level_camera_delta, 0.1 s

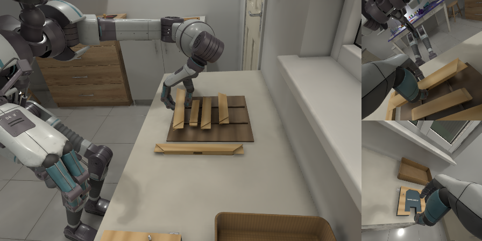R -241 323 296, 0 100 0, 86 0 -52, 54, tips 21 20 153, 30 95 155, 6 96 155. L -46 473 832, 0 100 0, 100 0 -5, 31, tips 22 -32 153, 29 -83 154, 6 -83 154. Camera 548, -5 55 83, 100 9 0

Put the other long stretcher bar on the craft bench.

R500500500500500500499t500499500i500499500m500500500 L504488447500480500485t501483496i500512497m500506498
